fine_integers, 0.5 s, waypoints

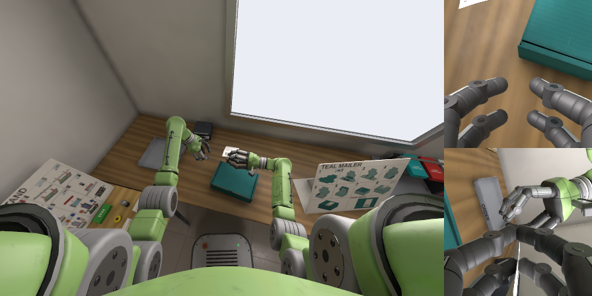R 498 -52 176, 28 95 -12, 23 6 97, 0, tips 19 -8 146, 18 5 146, -18 6 146, -18 -7 147. L 545 76 142, 0 -42 -91, -100 8 -4, 20, tips 19 18 147, 18 -18 146, -18 -18 147, -18 18 147. Base. Camera 102 -4 831, 58 -1 -82, -2 -100 0
49783,-5236,17570,5639,22448,20496,0,1890,-768,14579,1842,526,14574,-1842,599,14635,-1842,-689,14670,54530,7612,14222,18933,-20811,4643,1978,1868,1794,14676,1842,-1784,14622,-1842,-1796,14678,-1842,1764,14651,0,0,0

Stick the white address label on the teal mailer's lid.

49892,-5022,17535,5677,22469,20482,0,1890,-561,14490,1842,227,14477,-1842,165,14455,-1842,-184,14446,54633,7806,14184,18932,-20803,4644,1983,1867,1838,14719,1842,-1818,14632,-1842,-1841,14714,-1842,1860,14632,-7294,5314,-1958
